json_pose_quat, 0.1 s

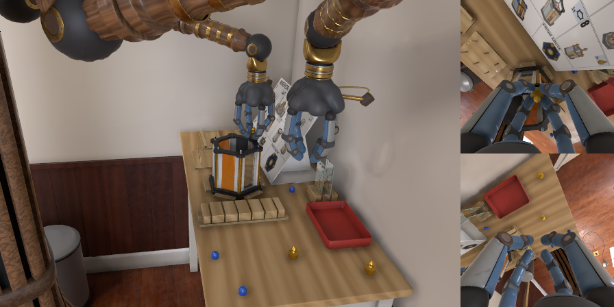R 535 -350 298, 0 0 -100, -98 20 1, 29, tips 0 -24 179, 24 0 179, 0 24 179, -24 0 179. L 686 17 181, 0 0 -100, 94 -33 0, 20, tips 0 19 178, 20 0 178, 0 -20 178, -19 0 179. Camera -122 -893 694, 55 71 -44, 80 -60 3
{"right": {"position": [0.535, -0.350, 0.298], "rotation": [0.001, 0.634, -0.774, -0.003], "gripper": 0.029, "thumb": [0.000, -0.024, 0.179], "index": [0.024, 0.000, 0.179], "middle": [0.000, 0.024, 0.179], "ring": [-0.024, 0.000, 0.179]}, "left": {"position": [0.686, 0.017, 0.181], "rotation": [0.000, -0.817, -0.577, -0.001], "gripper": 0.020, "thumb": [0.000, 0.019, 0.178], "index": [0.020, 0.000, 0.178], "middle": [0.000, -0.020, 0.178], "ring": [-0.019, 0.000, 0.179]}}

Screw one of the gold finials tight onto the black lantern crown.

{"right": {"gripper": 0.028, "thumb": [0.000, -0.024, 0.178], "middle": [0.000, 0.025, 0.179], "ring": [-0.025, 0.000, 0.178]}, "left": {"position": [0.685, 0.018, 0.182], "rotation": [0.000, -0.915, -0.403, -0.001], "gripper": 0.005, "thumb": [0.000, 0.006, 0.171], "index": [0.003, 0.001, 0.168], "middle": [0.000, -0.003, 0.169], "ring": [0.000, 0.000, 0.167]}}
